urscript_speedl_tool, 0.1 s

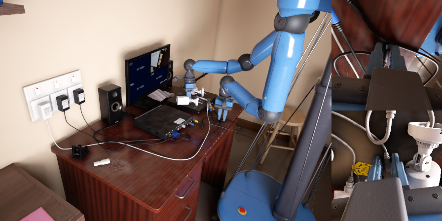R 164 670 1404, 2 100 0, 4 0 -100, 19. L 348 692 1216, 3 100 7, 91 0 -42, 18. Base. Camera 708, 2 48 88, 100 -3 0

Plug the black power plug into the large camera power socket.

speedl(in_tool([0.000, 0.000, 0.000, 0.00, -0.01, 0.04]), a=5) # right
rq_move(203) # right
speedl(in_tool([-0.003, 0.007, -0.001, 0.03, 0.38, -0.23]), a=5) # left
rq_move(207) # left
set_base([0.000, 0.000, 0.00])
